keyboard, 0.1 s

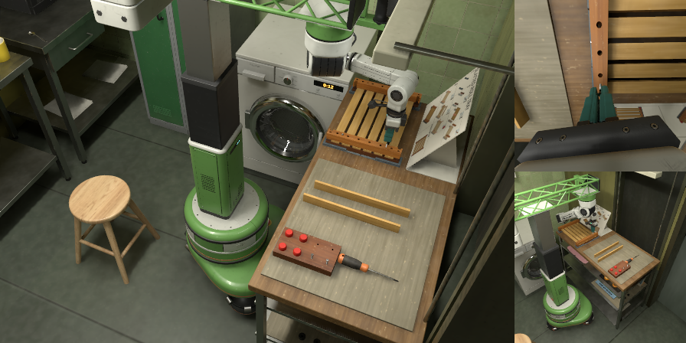R 493 1335 1410, -2 100 0, 25 1 97, 7. Base. Camera 2311, -1 73 68, 100 1 0

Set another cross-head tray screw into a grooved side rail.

> f7 l1 x7
